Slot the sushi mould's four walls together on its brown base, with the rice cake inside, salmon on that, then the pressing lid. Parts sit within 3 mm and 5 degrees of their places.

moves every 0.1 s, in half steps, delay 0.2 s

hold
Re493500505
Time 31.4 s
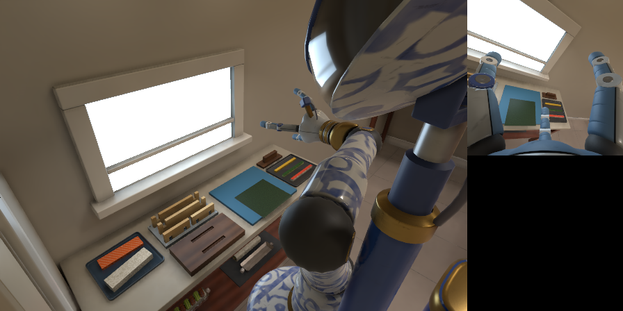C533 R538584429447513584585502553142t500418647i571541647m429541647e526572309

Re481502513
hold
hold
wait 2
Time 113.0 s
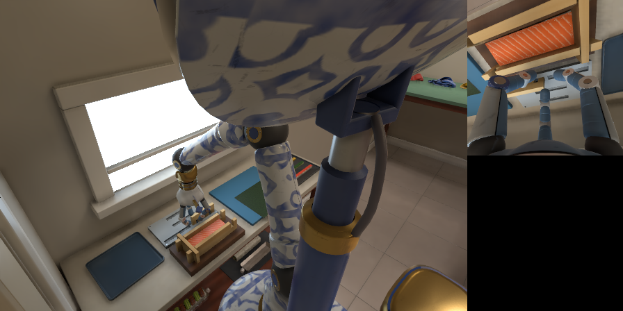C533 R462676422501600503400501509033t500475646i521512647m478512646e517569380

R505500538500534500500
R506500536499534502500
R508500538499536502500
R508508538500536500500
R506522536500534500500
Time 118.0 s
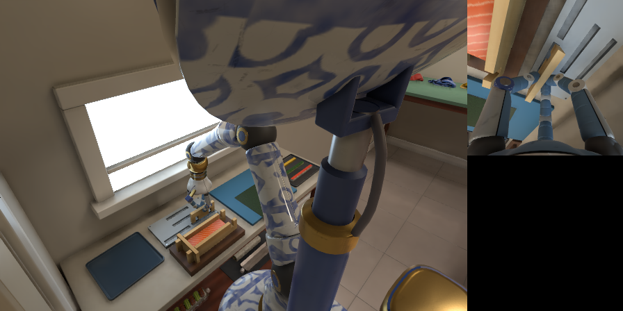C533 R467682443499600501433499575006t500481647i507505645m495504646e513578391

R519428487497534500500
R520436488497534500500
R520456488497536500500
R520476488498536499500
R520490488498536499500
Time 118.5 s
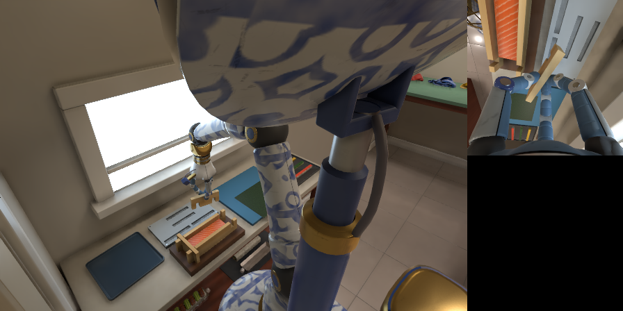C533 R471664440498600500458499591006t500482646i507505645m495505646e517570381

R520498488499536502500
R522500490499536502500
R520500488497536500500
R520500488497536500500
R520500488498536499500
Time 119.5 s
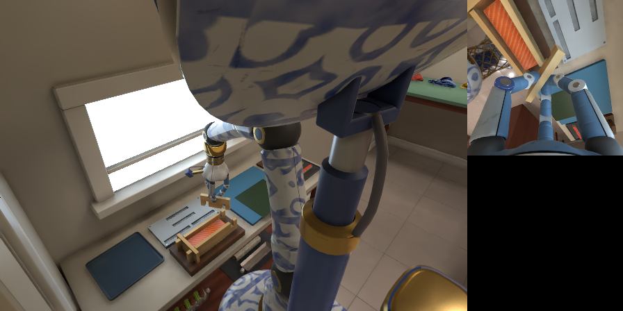C533 R483662433497600498527503596006t500482646i507505645m495505646e521565371

R520500488497536500500
R520510488496534499500
R520522488497534497500
R517526489498532499500
R513524490499526502500
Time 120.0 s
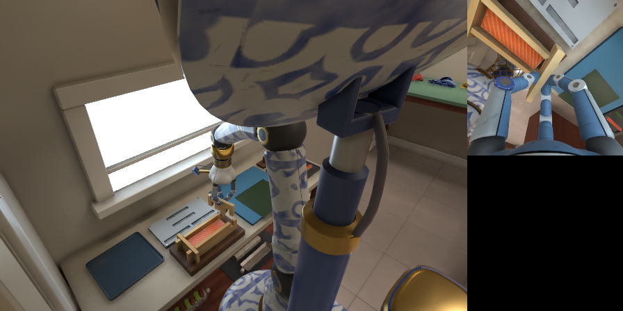C533 R488664430497600497558505581006t500482646i507505645m495505646e523563367

R509514495500516500500
R507504498498508499500
hold
R500500500
hold
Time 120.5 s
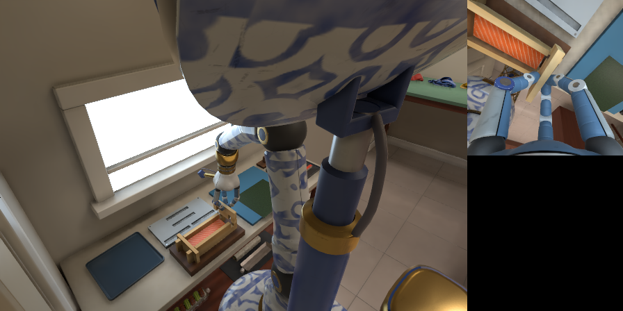C533 R491668428496600496572505569006t500482646i507505645m495505646e523563367

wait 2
R502502501503500500500
R503506500503502500500
R501506498
R500506500501502498500
R502508501
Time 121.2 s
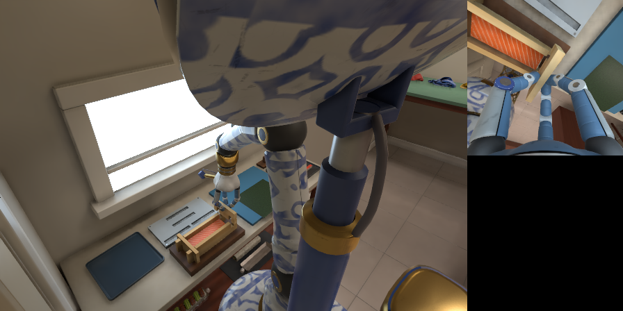C533 R491669428496600497572504569006t500482646i507505645m495505646e523563367

R500508500
R500508500
R500510500e506502508
R500510500
R503510500
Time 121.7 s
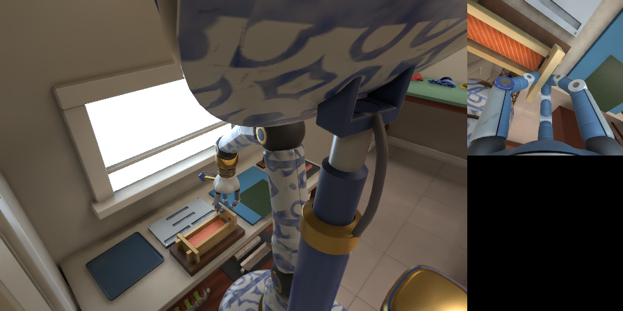C533 R491672428497600498573503569006t500482646i507505645m495505646e523564369

R500510500
R500510500
R500510500
R500510500
R500510500
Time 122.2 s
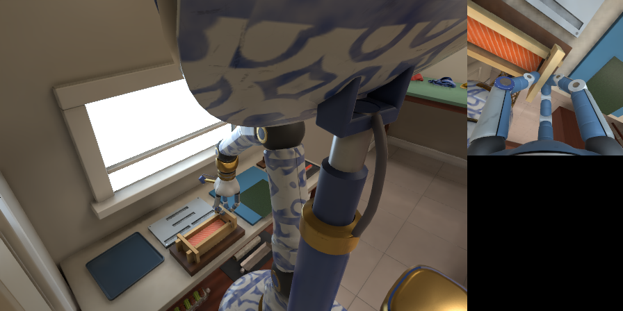C533 R492674428497600498573503568006t500482646i507505645m495505646e523564370

R500510500
R500510500
R500508500
R500508500
R500510500
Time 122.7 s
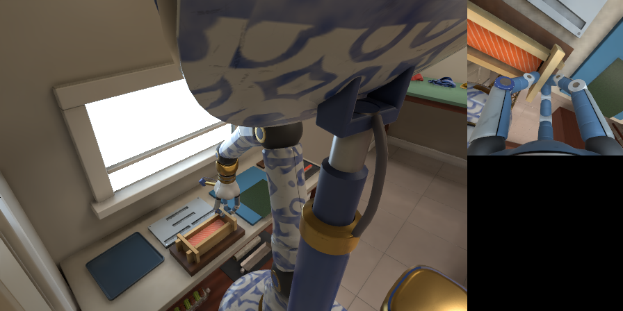C533 R492678428497600498573503568006t500482646i507505645m495505646e522565372

R500510500
R500510500
R500510500
R500510500
R500510500
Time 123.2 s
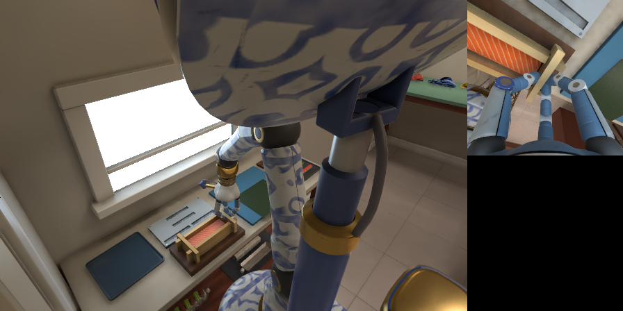C533 R491680428497600498573503568006t500482646i507505645m495505646e522566373

R500510500
R501508498
R501506498
R500500500m511491491
hold
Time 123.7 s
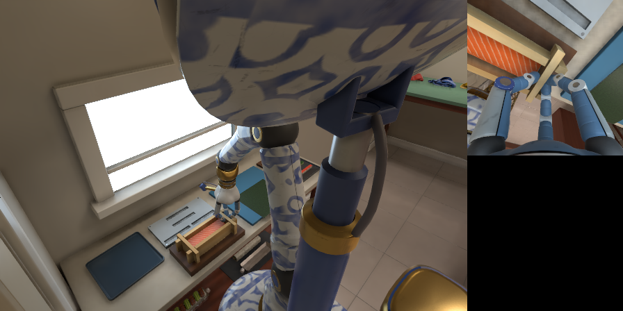C533 R492683428497600498573503569006t500482646i507505645m495505646e521566375

Rm512491492
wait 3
R500498500t500510496i491494494m510493493
Rt500504499i496497498m504497498
Rt500499500i501500500m499500500
Ri501501500m499501500
Rt500499500i502501500m498501500
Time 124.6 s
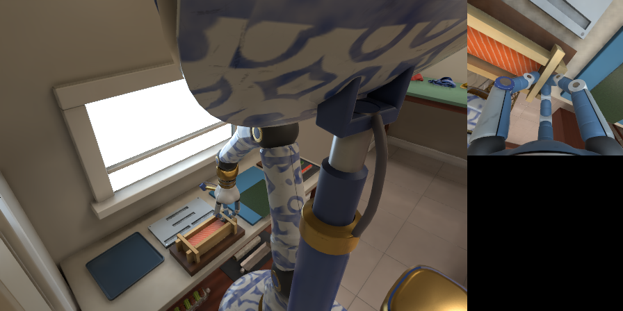C533 R492682428497600498573503568007t500481647i507505645m495505646e521566375

Rt500498499
Rt500497500i503501500m497501500
Rt500497500i503502500
Rt500499500i503502500m497502500
Rt500502500i503502500m497502500
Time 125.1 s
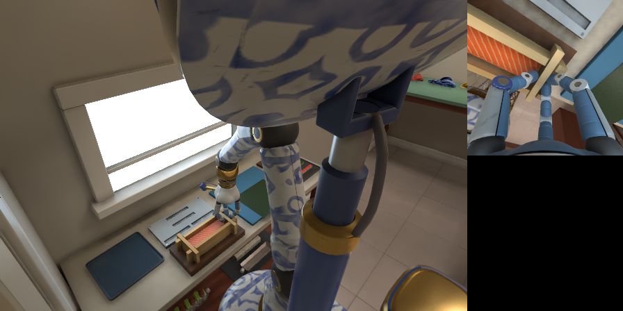C533 R492682428497600498573503569012t500478647i509506645m493506646e521566375

Rt500504500i503501500
Rm497501500
Rt500503500
Ri502501501m497501501
hold
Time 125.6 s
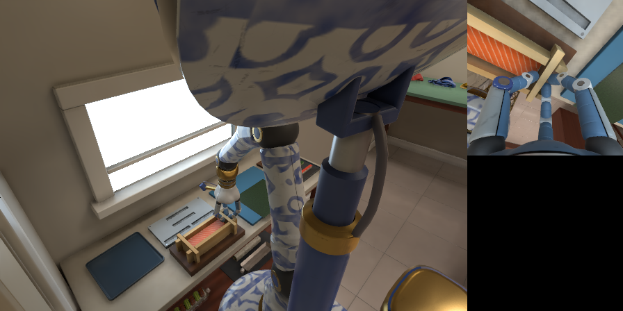C533 R491682428497600498573503569014t500480647i511508644m491507645e521566374

Rt500501499
R500494500i502500502
R500480500t500501499m497500502
R500470500i500500501m500500501
R500466500i498499499m501499500
R500472500i502501500m497502500
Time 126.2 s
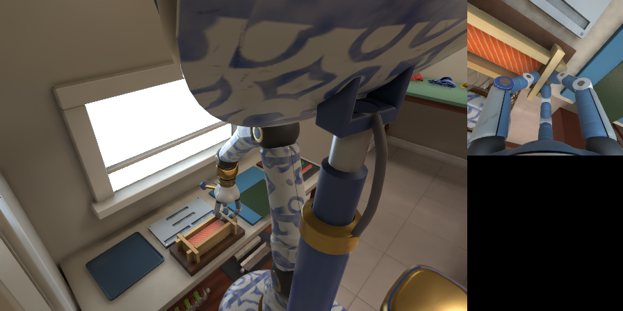C533 R491680428497600498573503568016t500481646i513508646m489508646e522566373

Ri503501500m495502499
Ri504502501m495502500
hold
hold
Ri501500500m499500500 B500498500
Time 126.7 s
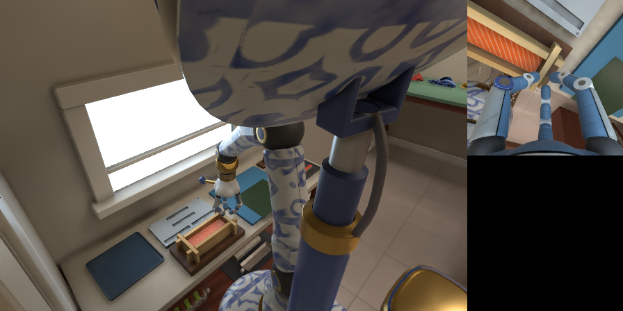C533 R491675428497600498573503568019t500481646i515509646m486509646e523564370

B501493500
B502485500
B502477500
B503469500
R502498501 B504462500
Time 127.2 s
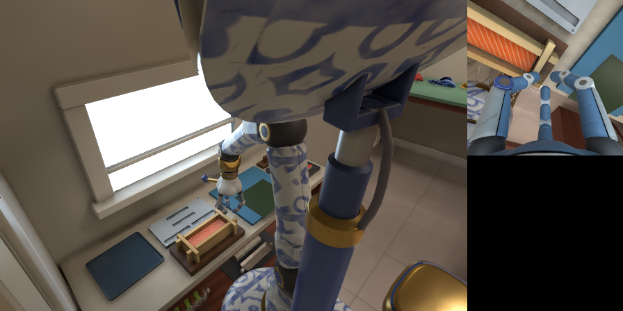C533 R495675431497600498573503568021t500481646i516509646m484510646e525564373

B505456500
R502500501 B505450500
B505446500
B506443500
B506441499
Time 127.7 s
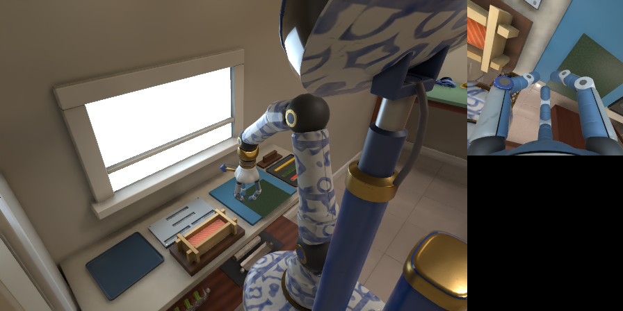C533 R512675448497600498573503568021t500481646i516509646m484510646e541564388

B506440499
B506440500
B506441500
B506444500
B506448500
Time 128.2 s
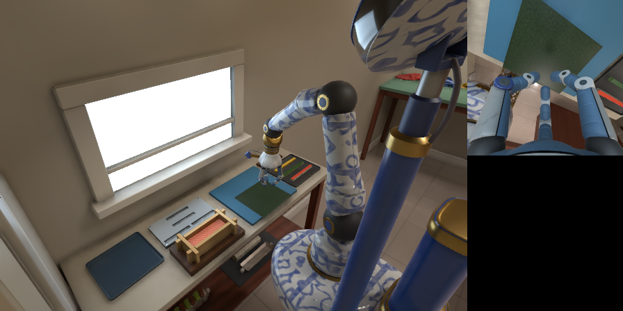C533 R536675471497600498573503568021t500481646i516509646m484510646e565564411

B505453500
B504459500
B504465500
B503472500
B502480500
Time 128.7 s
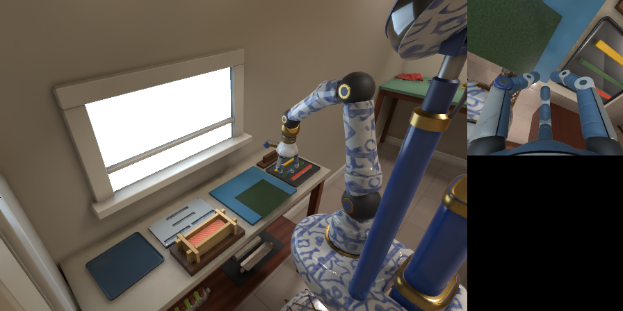C533 R555675490497600498573504568021t500481646i516509646m484510646e585564431

B501489500
hold
hold
hold
hold
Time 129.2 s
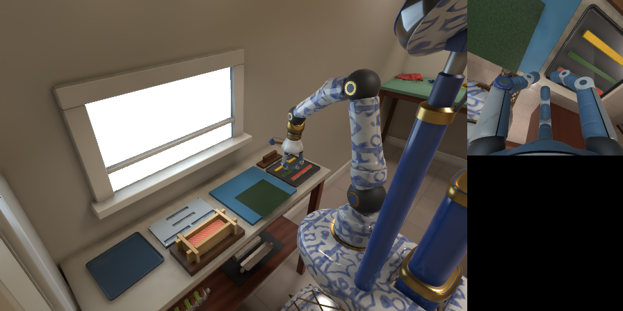C533 R560675495497600498573504568021t500481646i516509646m484510646e591564437

R500500503500498500500t500498500i502501500m498501500
R496500507500494500500t500492500i507504500m493503500
R495500519500484500500t500487500i511506500m489506500
R491500529502474501500t500488500i511506500m489506500
R489500538502468501500
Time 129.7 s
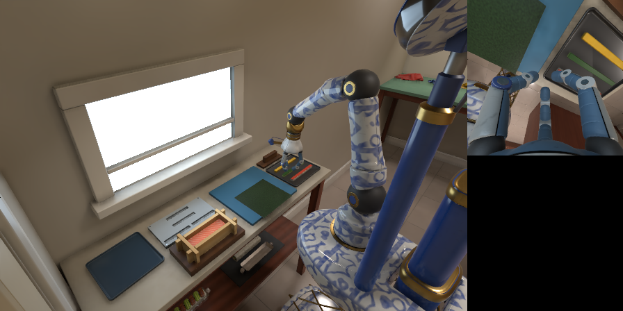C533 R560675497497600498568503573033t500475646i521512646m479512646e591565439

R488500542503464500500
R487500544503464500500
R487498544502462501500
R487500547502462501500
R488500545503462500500
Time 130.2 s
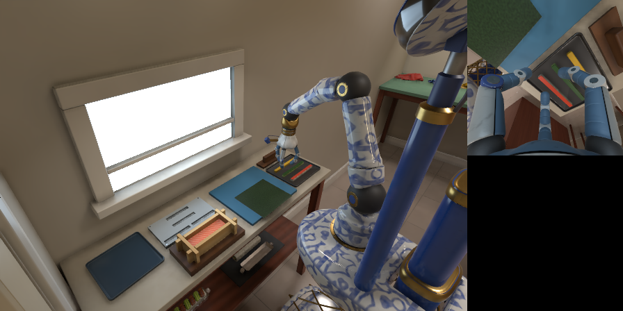C533 R557675507498600498544502590049t500467646i528516646m471516646e589568446

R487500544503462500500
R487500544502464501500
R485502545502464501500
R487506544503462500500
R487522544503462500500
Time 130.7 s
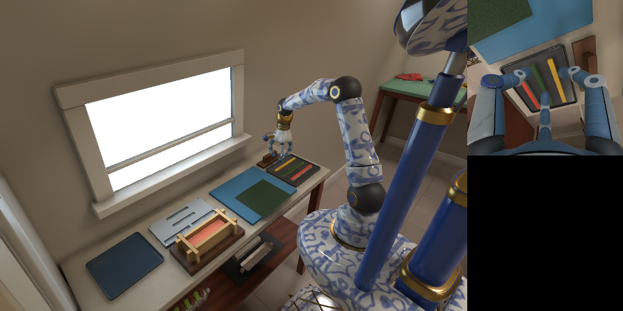C533 R553675520498600499509502600050t500467646i529516646m471517646e588574456

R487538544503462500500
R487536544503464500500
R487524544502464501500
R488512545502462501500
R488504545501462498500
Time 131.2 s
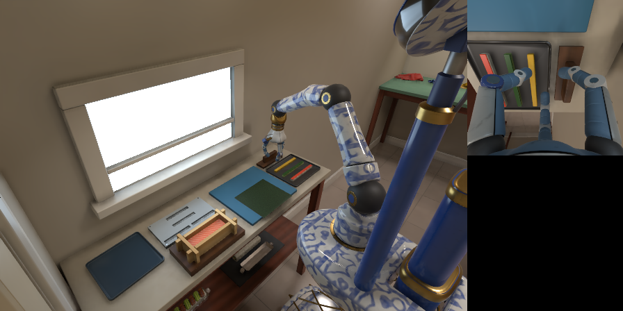C533 R549682532499600499473500596050t500467646i529516646m471517646e586584467

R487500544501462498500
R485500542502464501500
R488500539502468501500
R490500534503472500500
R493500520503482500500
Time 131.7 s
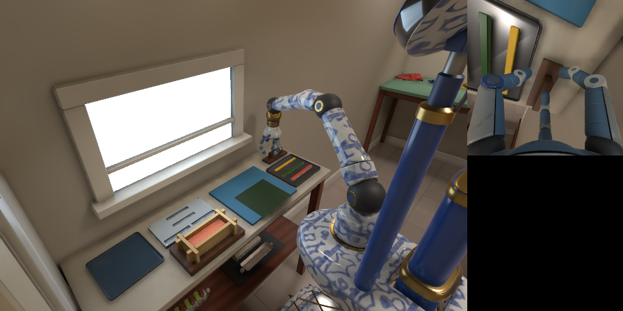C533 R546683546500600499438500579050t500467646i529516646m471517646e584598478

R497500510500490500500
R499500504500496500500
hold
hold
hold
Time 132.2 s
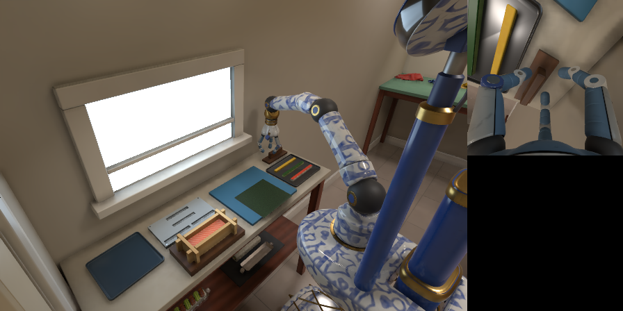C533 R545683549500600500431500572050t500467646i529516646m471517646e583601479

R517500520
R533500538
R538500545
R535500540
R522500524
hold
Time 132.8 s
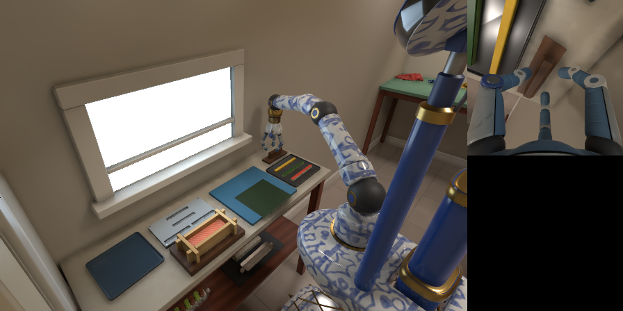C533 R550683555500600500431500572050t500467646i529516646m471517646e584607483

hold
hold
R499502502
R497506503503500500500
R497514500
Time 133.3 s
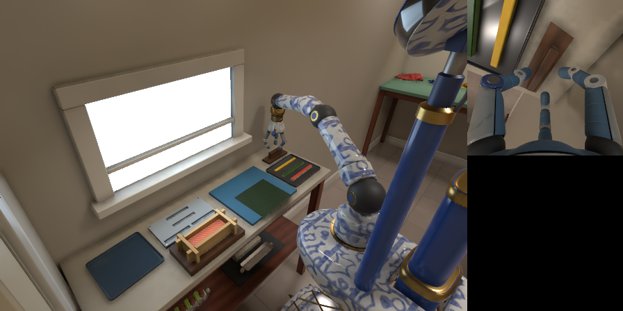C533 R553683558500600500431500572050t500467646i529516646m471517646e584610484

R498520499
R500524500
R500522500
R502514501
R502508501
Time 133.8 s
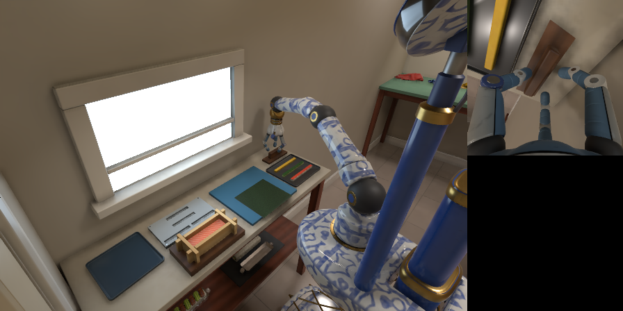C533 R553688559500600501431499572050t500467646i529516646m471517646e584611485

R500504500
hold
hold
Rt500504500i496498500m504498500
hold
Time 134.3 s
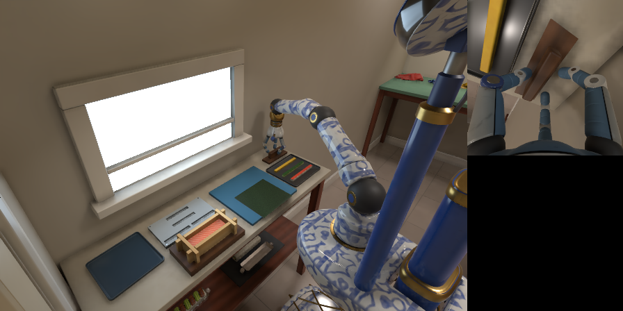C533 R553690559500600501431499572050t500467646i529516646m471517646e584611485

R500500500i496498500
Rt500504500i496498500m504498500
Rt500499500i496498500m504498500
Ri496498500m504498500
Ri496498500m504498500
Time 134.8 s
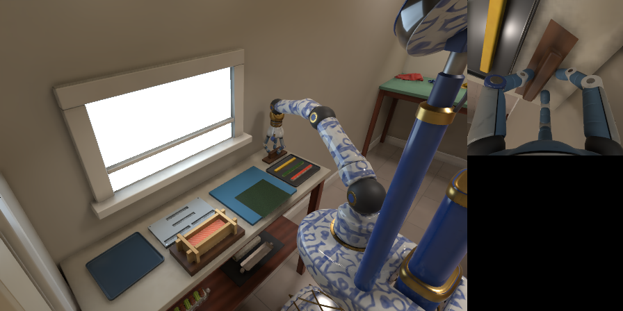C533 R553690559500600501431499572039t500472646i523513646m477514646e584611485

Ri496498500m504498500
Ri496498500m504498500
Ri496497500m504498500
Rt500499500i496497500m504497500
Ri496497500m504497500
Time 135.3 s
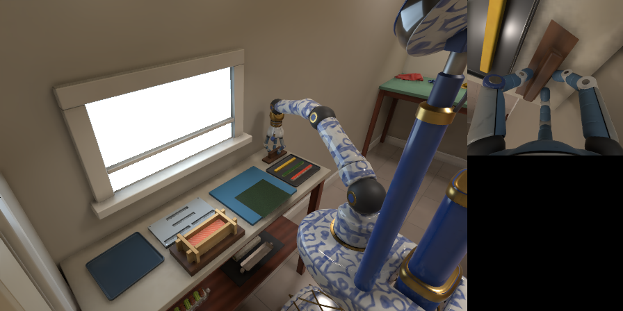C533 R553690559500600501431499572032t500470646i518511647m482511646e584611485

Ri496498500m504497500
Ri496498500m504498500
Ri496498500m504498500
Ri496498500m504498500
Ri495497500m504497500
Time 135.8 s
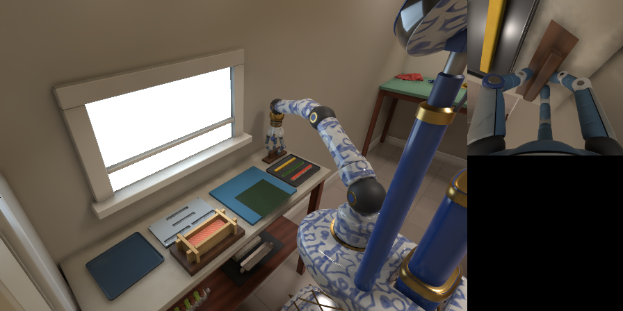C533 R553690559500600501431499572025t500469646i513507647m487508647e584611485

Ri495497500m504497500
Ri495497500m504497500
Ri495497500m505497500
Rm505497500
Rt500503500i495497497m505498497
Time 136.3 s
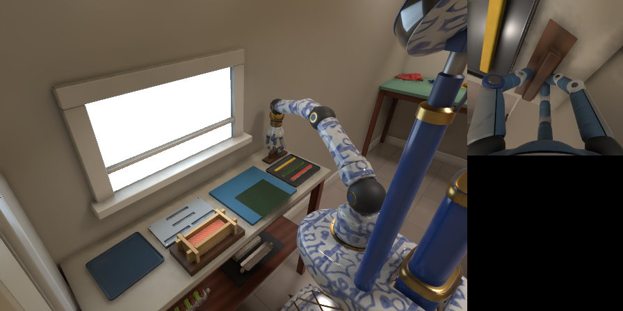C533 R553690559500600501431499572016t500469646i507504647m492504647e584611485

Rt500509498i489494493m510495493
Rt500513496i484492489m515492489
Ri485492490m514493491
hold
Rm514493491
hold
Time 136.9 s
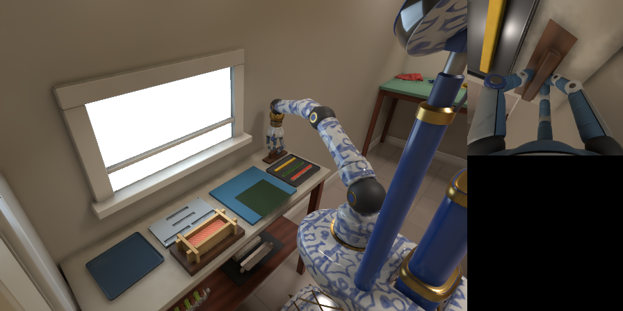C533 R553690559500600501431499572011t500471646i505503647m494503646e584611485

hold
R501496498
R500490497
R496478492
R490464481
R480448465
R471438447e504438467
